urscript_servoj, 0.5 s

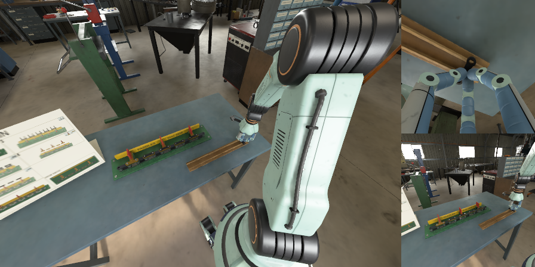R joints 36 20 121 10 32 46, 314 -242 35, 1 0 -100, -1 -100 0, 1, tips 0 -11 145, 6 4 146, -6 4 146. Torso joints 261. Base. Head -28 52. Camera 40 174 642, 54 -29 -79, -47 -88 0
servoj([0.6294, 0.3510, 2.1155, 0.1739, 0.5557, 0.8080])
rq_move(254)
set_thumb([0.000, -0.011, 0.145])
set_index([0.006, 0.004, 0.146])
set_middle([-0.006, 0.004, 0.146])
set_torso([0.261])
set_base([0.000, 0.000, 0.0000])
set_head([-0.4892, 0.9069])

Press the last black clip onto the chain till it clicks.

servoj([0.6387, 0.2619, 2.0934, 0.1496, 0.6666, 0.8289])
rq_move(255)
set_thumb([0.000, -0.006, 0.143])
set_index([-0.002, -0.001, 0.141])
set_middle([0.002, -0.001, 0.141])
